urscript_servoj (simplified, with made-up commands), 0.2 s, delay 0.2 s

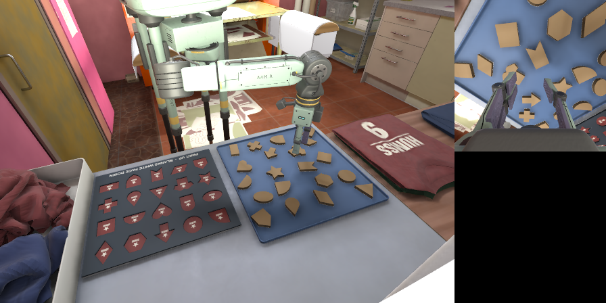R joints 42 108 -84 105 109 -91 31, 686 107 81, -1 0 -100, 55 -83 0, 51. Torso joints 597. Base. Camera 1099 -360 558, -68 34 -65, 49 87 -5
servoj([0.7348, 1.8850, -1.4625, 1.8409, 1.9079, -1.5944, 0.5408])
rq_move(147)
set_torso([0.597])
set_base([0.000, 0.000, 0.0000])

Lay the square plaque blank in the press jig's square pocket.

servoj([0.4979, 1.8491, -1.5438, 1.6449, 1.8535, -1.5741, 0.4757])
set_base([0.000, 0.000, -0.0001])
